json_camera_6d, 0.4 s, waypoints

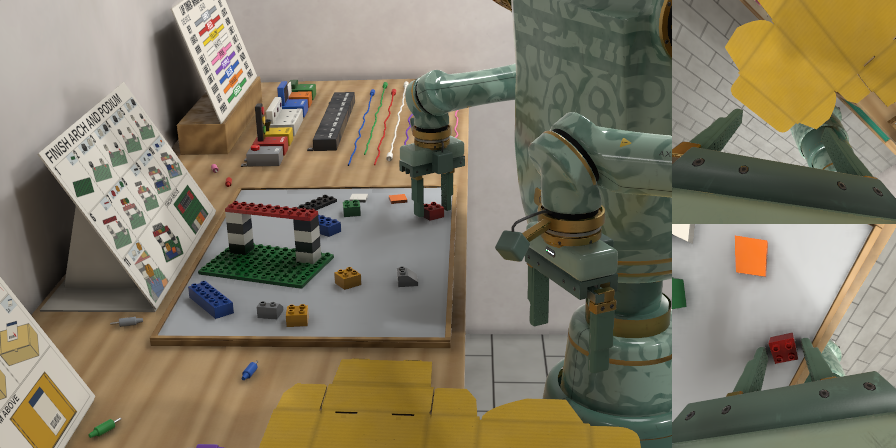R 177 -32 1939, 4 93 38, 89 -21 41, 48. L 256 124 1172, 5 93 37, -35 -33 88, 110. Base. Camera 736, -6 -93 -37
{"right": {"position": [0.177, -0.032, 1.939], "rotation": [-0.459, -0.317, 0.830, 0.887, -0.209, 0.411], "gripper": 0.048}, "left": {"position": [0.256, 0.124, 1.172], "rotation": [-0.934, 0.179, -0.310, -0.354, -0.329, 0.876], "gripper": 0.110}, "base": [0.000, 0.000, 0.000]}

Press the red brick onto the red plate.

{"right": {"position": [0.177, -0.032, 1.939], "rotation": [-0.459, -0.317, 0.830, 0.888, -0.208, 0.411], "gripper": 0.014}, "left": {"position": [0.256, 0.124, 1.172], "rotation": [-0.934, 0.179, -0.310, -0.354, -0.329, 0.876], "gripper": 0.110}, "base": [0.000, 0.000, 0.000]}
